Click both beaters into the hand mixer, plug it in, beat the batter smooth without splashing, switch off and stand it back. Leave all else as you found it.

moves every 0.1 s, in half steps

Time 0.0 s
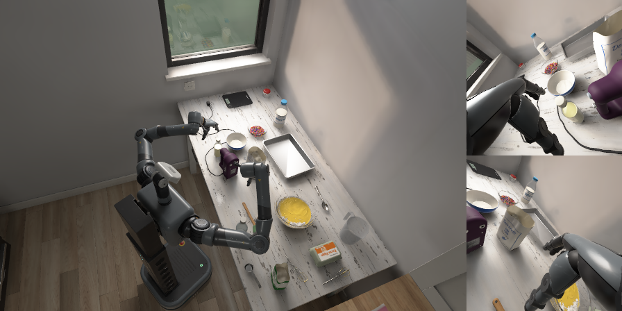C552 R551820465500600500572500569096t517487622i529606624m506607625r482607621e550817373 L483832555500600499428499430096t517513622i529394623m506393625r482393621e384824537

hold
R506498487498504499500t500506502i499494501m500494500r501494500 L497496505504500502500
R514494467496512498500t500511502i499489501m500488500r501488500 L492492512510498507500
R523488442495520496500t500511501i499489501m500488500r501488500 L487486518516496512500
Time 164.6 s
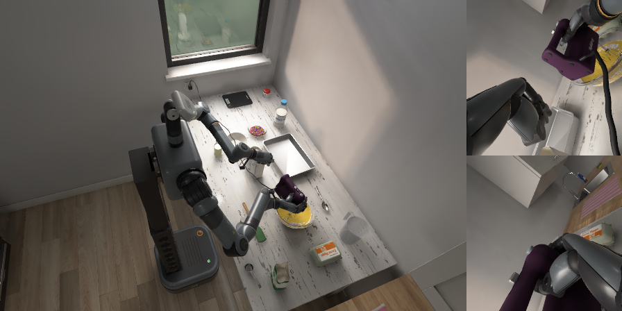C552 R613825439580498560561505421027t516518624i525563623m506559624r484581620e520794360 L570826495541587529409534524000t523457581i523453624m506456575r487459567e469783554

Rr497494500
Rr497493500
Rr497493500
Rr497493500
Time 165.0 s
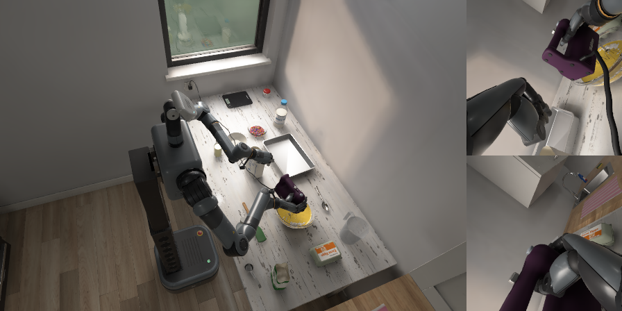C552 R613825439580498560560505421027t516518624i525563623m506559624r484581621e520794360 L570826495541587529409535524000t523457581i523453624m506456575r487459567e469783554

R502494496r497493499
R513492486r497493499
R529492476r497493500
R543492478r497494500
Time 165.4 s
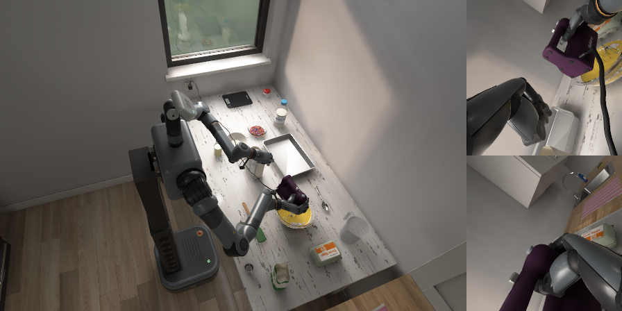C552 R616824437580498561561505421027t516518624i525563623m506559624r484580620e520793360 L570826495541587529409535524000t523457581i523453624m506456575r487459567e469783554

R550494493r497494500
R539496521r497493500
R522496543r497493500
R506494554r497493500e519504540
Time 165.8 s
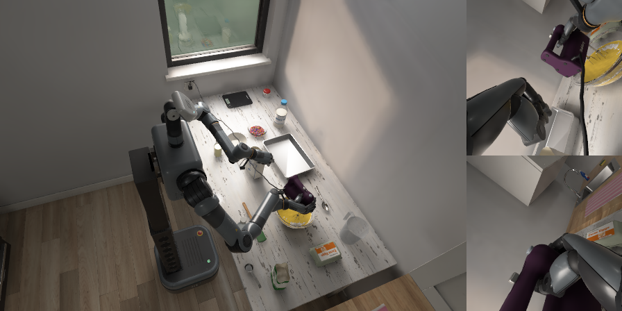C552 R625824438580497560561506421027t516518624i525563623m506559624r484581621e524794366 L571826495541587529409534524000t523457581i523453624m506456575r487459567e469783554

R495492548r497493499e515504534
R488492541r497493499e508506526
R485494533r497493500e504508520
R479496530r497494500e501506516
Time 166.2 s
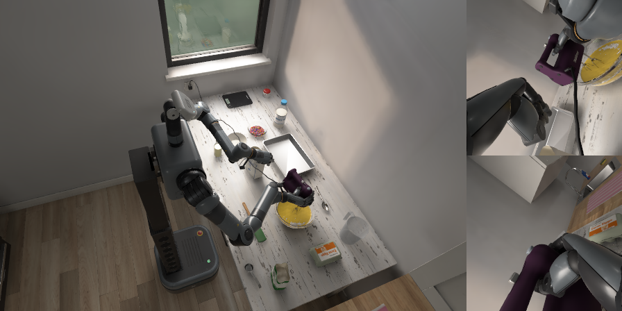C552 R624824450580498560560505420027t516518624i525563623m506559624r484580620e526795373 L570826495541587529409535524000t523457581i523453624m506456575r487459567e469782554

R473496529r497494500e500508513
R465494528r497493500e495508506
R458494524r497493500e491510500
R448494516r497493500e487510494
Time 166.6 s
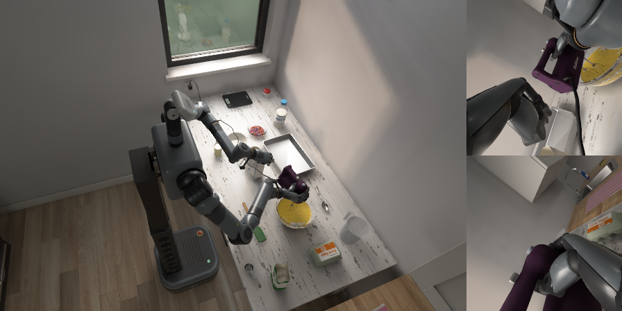C552 R617824456580498560560505421027t516518624i525563623m506559624r484581621e524797374 L570826495541587529409534524000t523457581i523453624m506456575r487459567e469782554

R445494503r497493500e483508483
R457494478r497493499e484500468
R472496456r497493499e485492457
R488496450r497493499e487488456
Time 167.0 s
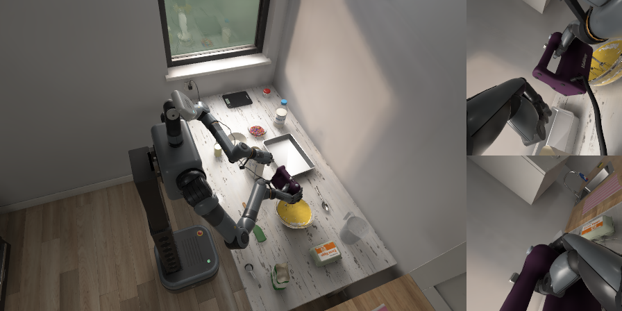C552 R609824452580498561561505421027t516518624i525563623m506559624r484581620e521798368 L570826495541587529409535524000t523457581i523453624m506456575r487459567e469782554

R498494453r497494500e491486463
R506496459r497494500e495486469
R511496463r497494500e498484475
R516496466r497494500e502486481
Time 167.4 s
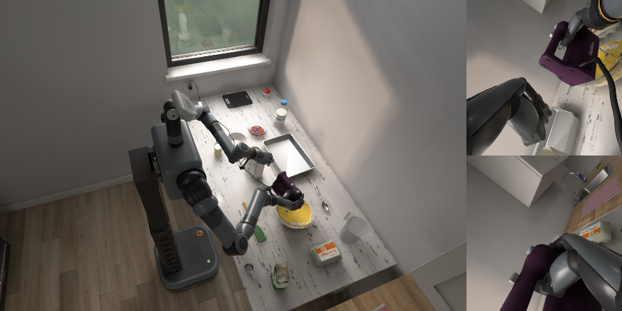C552 R610824443579498561561505421027t516518624i525563623m506559624r484581620e519795361 L570826495541587529409535524000t523457581i523453624m506456575r487459567e469782554

R522494468r497494500e505486485
R529494472r497493500e509486491
R537494473r497493500e512486497
R545496484r497493500e517490506
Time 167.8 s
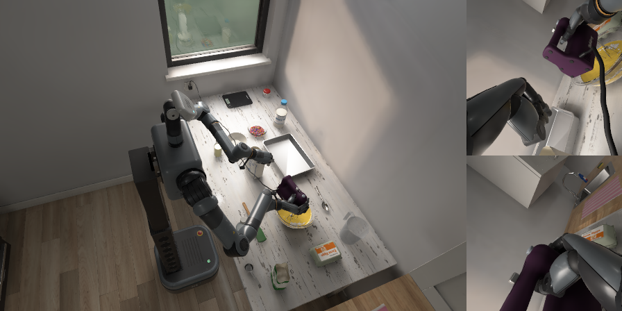C552 R617824437580497561561506421027t516518624i525563623m506559624r484581621e520792360 L570826495541587529409535524000t523457581i523453624m506456575r487459567e469782554

R549496494r497493500e521494516
R537494520r497493500e522500528
R522494542r497493500e522506539
R507494552r497493500e517508539
